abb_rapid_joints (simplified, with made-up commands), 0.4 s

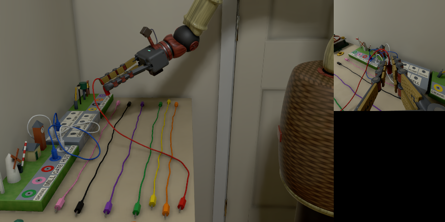R joints 15 0 85 64 109 53 31, 686 40 163, 71 59 -38, 64 -77 1, 13. Torso joints 251. Base. Camera 342 902 433, 19 -91 -36, -98 -20 -1
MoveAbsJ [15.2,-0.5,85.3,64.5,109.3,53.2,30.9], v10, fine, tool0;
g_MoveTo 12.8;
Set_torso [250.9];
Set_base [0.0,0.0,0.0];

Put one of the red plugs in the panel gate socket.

MoveAbsJ [2.1,14.3,88.3,52.9,146.4,61.3,12.9], v300, fine, tool0;
g_MoveTo 0.4;
Set_base [0.1,0.0,0.0];
